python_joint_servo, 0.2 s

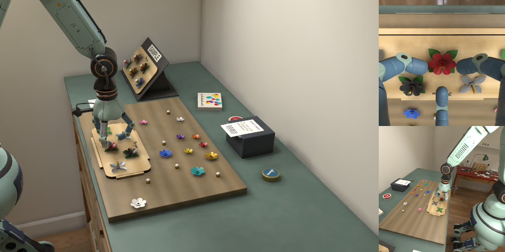R joints 7 13 130 3 29 -70, 342 -45 59, 1 1 -100, 50 87 1, 41, tips 0 -28 132, 25 14 132, -25 14 133. Torso joints 271. Base. Camera 172 -1209 761, 30 82 -49, 94 -33 1
arm.servo_j([0.129, 0.219, 2.269, 0.050, 0.508, -1.220])
arm.gripper.move(0.041)
arm.move_thumb(0.000, -0.028, 0.132)
arm.move_index(0.025, 0.014, 0.132)
arm.move_middle(-0.025, 0.014, 0.133)
torso.move(0.271)
base.move(0.000, 0.000, 0.000)

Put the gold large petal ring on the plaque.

arm.servo_j([0.156, 0.233, 2.155, 0.051, 0.619, -1.192])
arm.gripper.move(0.044)
arm.move_thumb(0.000, -0.030, 0.132)
arm.move_index(0.026, 0.015, 0.132)
arm.move_middle(-0.026, 0.015, 0.133)
